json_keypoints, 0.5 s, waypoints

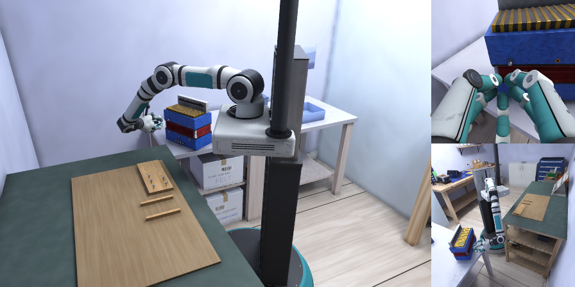R 557 -456 807, -42 -86 -29, -34 44 -83, 16, tips 0 -16 146, 15 -5 146, 9 13 146, -10 13 146, -15 -5 147. Base. Camera 38 1203 1510, 10 -89 -44, -99 -11 -1
{"arm": {"points": [606.9, -352.6, 841.7, 563.1, -464.0, 821.9, 551.0, -448.1, 792.0], "thumb": [0.0, -16.0, 146.5], "index": [15.5, -4.9, 146.4], "middle": [9.4, 12.9, 146.2], "ring": [-9.7, 12.9, 146.4], "little": [-15.2, -5.1, 146.6]}, "base": [0.0, 0.0, 0.000]}

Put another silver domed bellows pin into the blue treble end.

{"arm": {"points": [644.0, -204.3, 964.3, 611.6, -309.6, 913.4, 605.0, -287.9, 885.4], "thumb": [0.0, -15.8, 146.4], "index": [15.0, -5.1, 146.7], "middle": [9.5, 13.2, 146.4], "ring": [-9.7, 12.7, 146.4], "little": [-15.0, -5.2, 146.6]}, "base": [0.0, 0.1, 0.000]}
